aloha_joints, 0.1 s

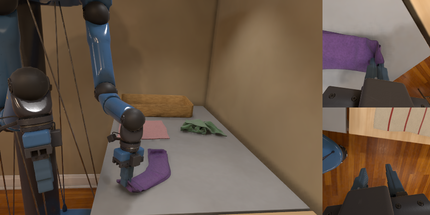R joints 23 -3 129 0 -113 -73, 403 -352 983, 22 -9 -97, 74 -63 23, 40. L joints -37 18 76 6 -93 15, 446 -86 836, -4 -10 -99, -37 -92 11, 4. Torso joints 742. Base. Camera 809 -650 1306, -38 88 -28, 91 42 6
[-0.639, 0.317, 1.326, 0.104, -1.616, 0.266, 0.05, 0.399, -0.047, 2.253, 0.001, -1.966, -1.273, 0.43, 0.742, 0.000, 0.000, 0.000]

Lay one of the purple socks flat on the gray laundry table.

[-0.520, 0.281, 1.367, 0.345, -1.594, 0.158, 0.03, 0.401, -0.047, 2.251, 0.002, -1.965, -1.275, 0.43, 0.742, 0.000, 0.000, 0.000]
